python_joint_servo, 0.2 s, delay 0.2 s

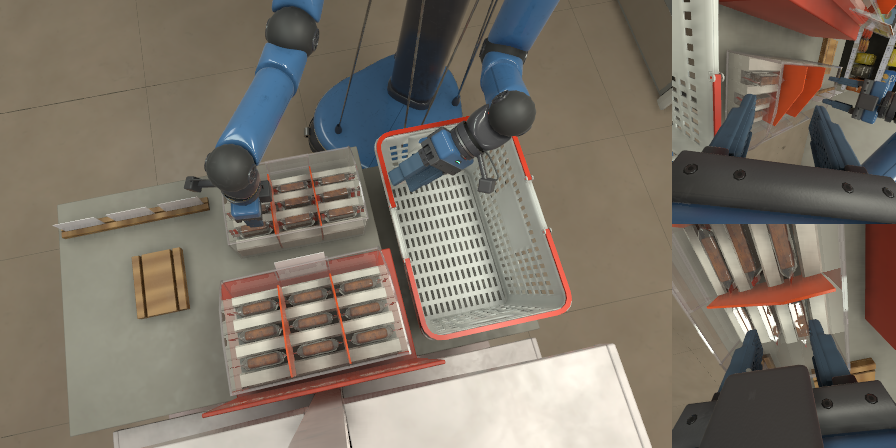R joints -13 46 64 0 -110 -112, 660 -82 307, -1 -1 -100, 82 58 -1, 50. L joints 12 -4 136 38 -92 -134, 483 162 368, 61 -50 -61, 38 -50 78, 56. Torso joints 601. Base. Camera 828 198 1210, -23 -13 -96, -48 88 0
right.servo_j([-0.227, 0.799, 1.116, -0.004, -1.925, -1.958])
right.gripper.move(0.050)
left.servo_j([0.211, -0.071, 2.374, 0.664, -1.614, -2.337])
left.gripper.move(0.056)
torso.move(0.601)
base.move(0.000, 0.000, 0.000)

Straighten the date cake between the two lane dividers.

right.servo_j([-0.210, 0.615, 1.451, 0.192, -1.918, -1.894])
right.gripper.move(0.025)
left.servo_j([0.213, -0.071, 2.374, 0.666, -1.615, -2.338])
